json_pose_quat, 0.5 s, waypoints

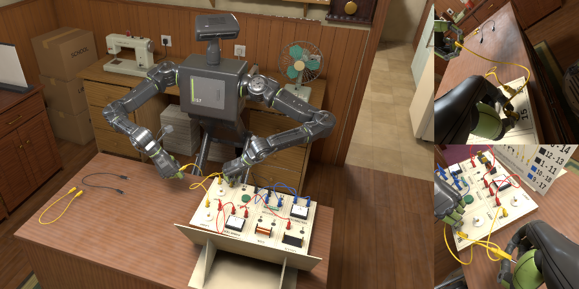R 432 10 908, -62 24 -74, 67 66 -35, 1, tips 18 34 106, 19 56 108, 6 45 63, -10 43 56, -22 41 51. L 350 198 838, 0 0 -100, -25 97 0, 0, tips 16 -36 124, 19 -57 126, 6 -45 62, -10 -43 56, -22 -42 51. Base. Camera 1436 488 1827, -77 -25 -58, -32 95 1
{"right": {"position": [0.432, 0.010, 0.908], "rotation": [0.356, -0.413, -0.837, 0.032], "gripper": 0.001, "thumb": [0.018, 0.034, 0.106], "index": [0.019, 0.056, 0.108], "middle": [0.006, 0.045, 0.063], "ring": [-0.010, 0.043, 0.056], "little": [-0.022, 0.041, 0.051]}, "left": {"position": [0.350, 0.198, 0.838], "rotation": [0.001, 0.128, -0.992, 0.002], "gripper": 0.000, "thumb": [0.016, -0.036, 0.124], "index": [0.019, -0.057, 0.126], "middle": [0.006, -0.045, 0.062], "ring": [-0.010, -0.043, 0.056], "little": [-0.022, -0.042, 0.051]}, "base": [0.000, 0.000, 0.000]}

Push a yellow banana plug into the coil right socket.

{"right": {"position": [0.432, 0.010, 0.909], "gripper": 0.000, "thumb": [0.019, 0.046, 0.100], "index": [0.021, 0.045, 0.101], "little": [-0.021, 0.041, 0.052]}, "left": {"position": [0.349, 0.199, 0.840], "rotation": [0.004, 0.128, -0.992, -0.001], "gripper": 0.011, "thumb": [0.015, -0.028, 0.124], "index": [0.016, -0.066, 0.125], "middle": [0.006, -0.044, 0.067], "ring": [-0.010, -0.042, 0.059], "little": [-0.021, -0.039, 0.054]}}
